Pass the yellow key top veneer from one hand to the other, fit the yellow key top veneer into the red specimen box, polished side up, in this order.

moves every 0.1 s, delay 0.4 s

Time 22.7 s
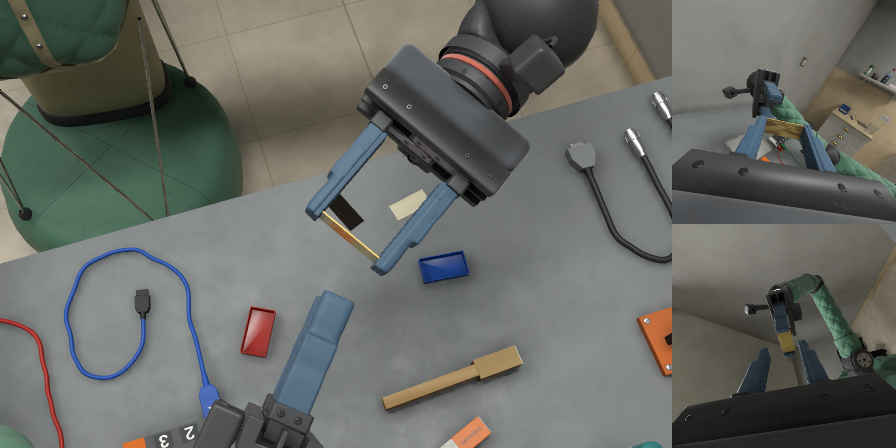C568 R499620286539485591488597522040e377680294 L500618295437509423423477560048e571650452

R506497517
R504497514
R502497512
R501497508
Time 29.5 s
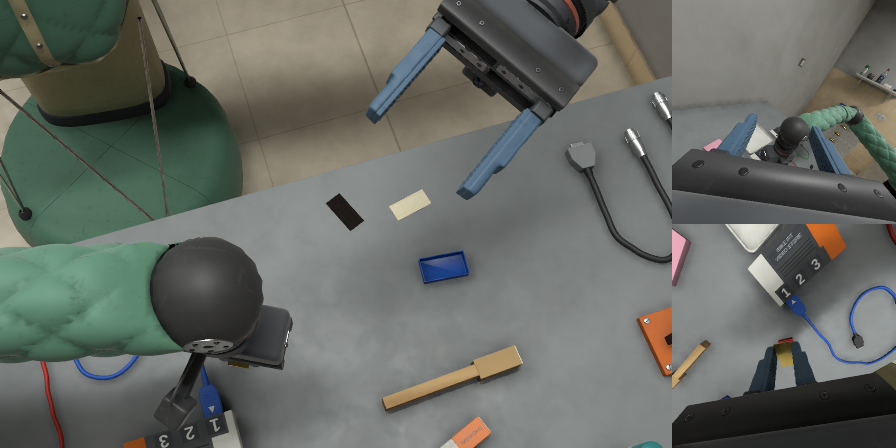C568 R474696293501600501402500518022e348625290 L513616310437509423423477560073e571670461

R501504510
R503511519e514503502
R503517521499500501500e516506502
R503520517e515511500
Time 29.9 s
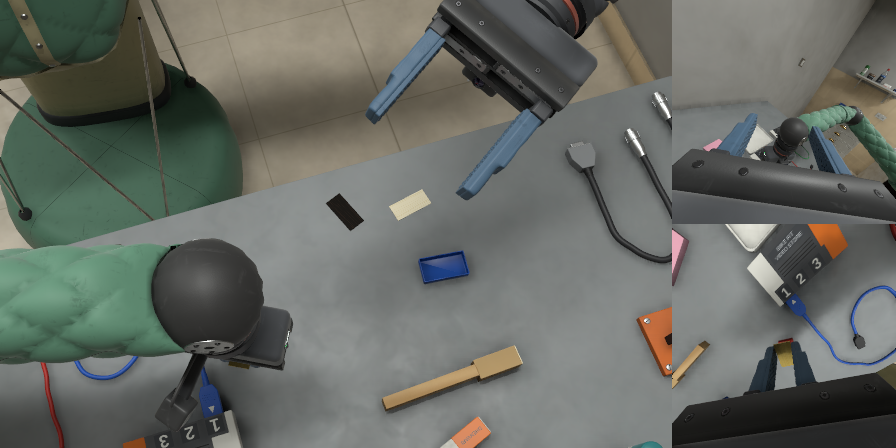C568 R474696293501600501402501518022e348625290 L513616310437509423423477560073e571670461

R501520511e511514498
R499517505
R499513502
R499509501
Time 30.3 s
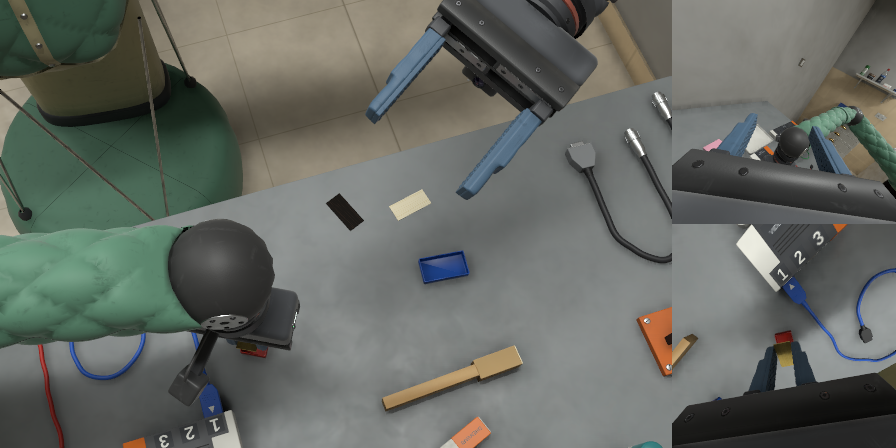C568 R475702299500600500402500518022e350625291 L513616311437509423423477560073e571670461

R499506501
R499504501
R499502501
hold
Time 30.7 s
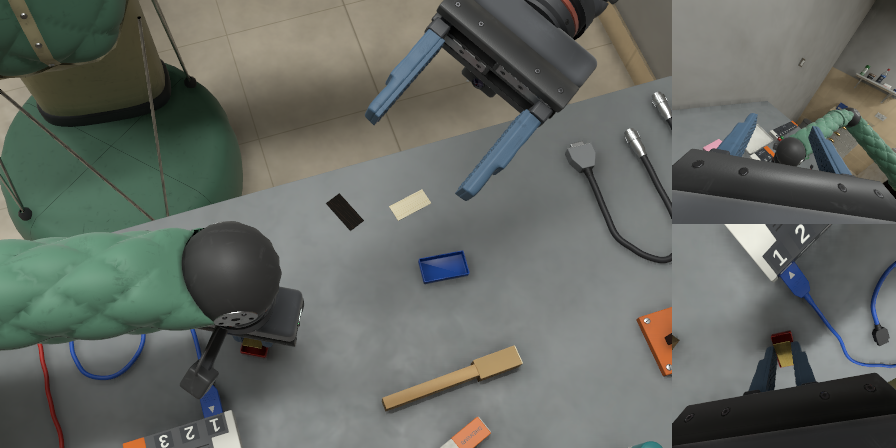C568 R476709301500600500402500518022e352629290 L513616310437509423423477560073e571670461

hold
hold
R499498501500499500519
hold
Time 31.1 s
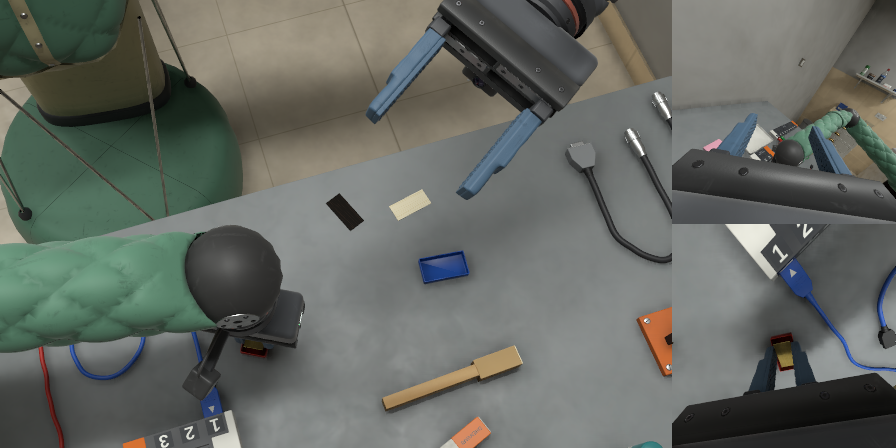C568 R476711301500600500402500518022e352630289 L513616310437509423423477560073e571670461

hold
hold
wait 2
R499494500
R499486501
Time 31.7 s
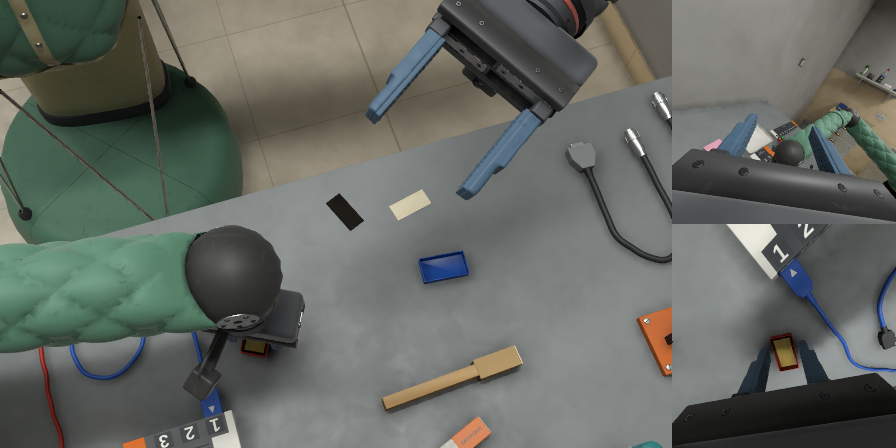C568 R476711301500600500401500517041e352630289 L513616310437509423423477560073e571670461

R499475501
R499465501
R498461500e502484506
R498461501
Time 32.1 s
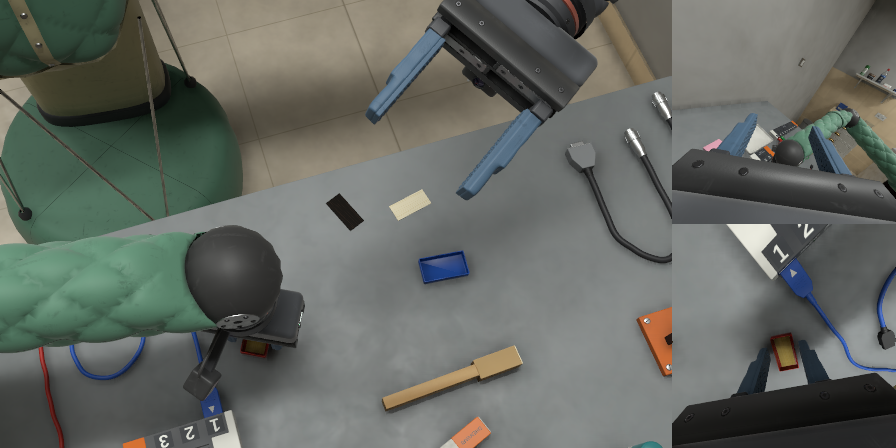C568 R476711301500600500401500517041e352630289 L513616310437509423423477560073e571670461

R499465501
R499471501
R499481501
hold
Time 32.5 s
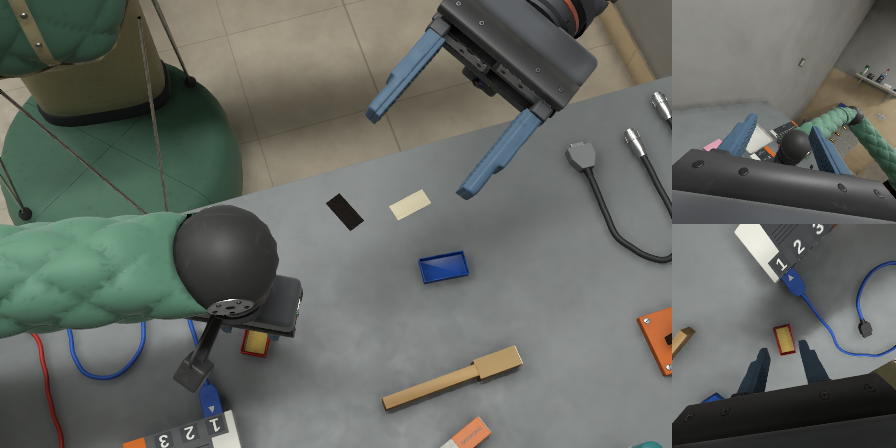C568 R476698301500600500401500517041e351624291 L513616310437509423423477560073e571670461

R499497501
hold
hold
hold
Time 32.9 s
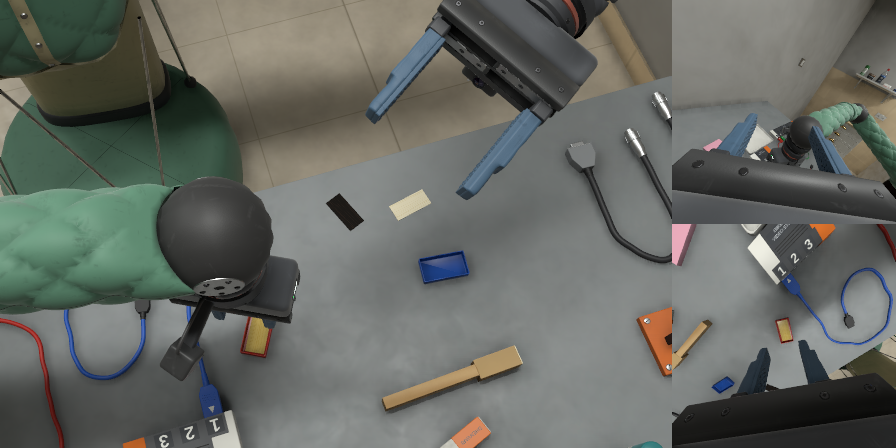C568 R476687301500600500401500517041e350618293 L513616310437509423423477560073e571670461

hold
hold
hold
hold
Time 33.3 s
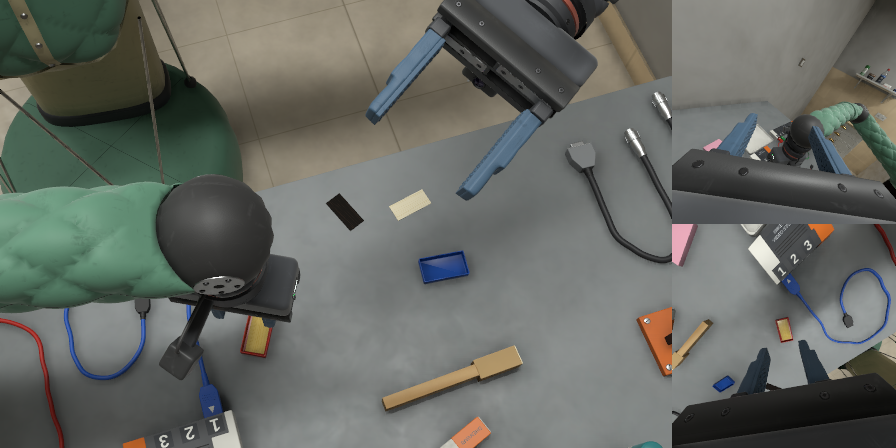C568 R476686301500600500401500517041e350618293 L513616310437509423423477560073e571670461

hold
hold
hold
hold
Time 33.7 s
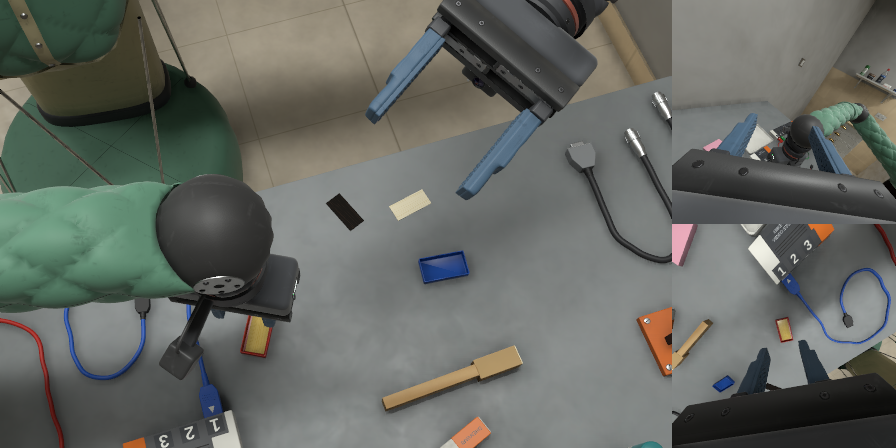C568 R476686301500600500401500517041e350618293 L513616310437509423423477560073e571670461

done
